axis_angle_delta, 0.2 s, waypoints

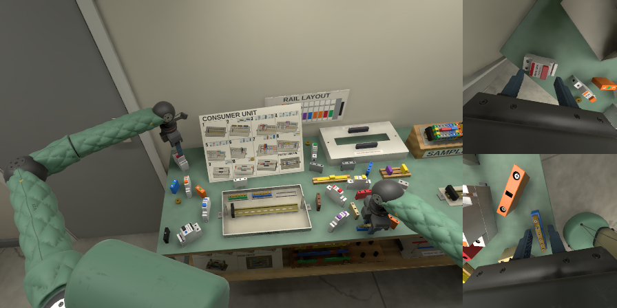R 570 -494 22, -1 0 -100, -99 -16 1, 32. L 804 300 111, 0 0 -100, -70 -71 0, 61. Camera 9 -181 992, 65 19 -73, 18 -98 -10

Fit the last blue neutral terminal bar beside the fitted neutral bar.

right position: -0.1 0.0 -0.1; rotation: -0.11 -0.99 -0.12 0.1; gripper: 0.3
left position: 0.0 0.0 0.0
